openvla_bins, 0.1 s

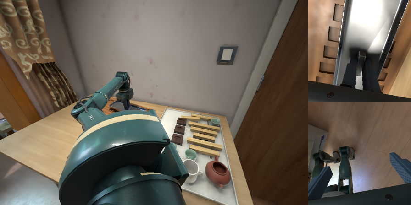R 387 298 -226, 0 88 48, 26 46 -85, 110. L -179 32 774, 1 84 54, 47 -48 74, 12. Base. Head 75 29. Camera 1268, 0 -88 -48

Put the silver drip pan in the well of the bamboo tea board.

128 128 128 128 128 128 255 128 130 129 128 128 128 0 128 128 128 128 128
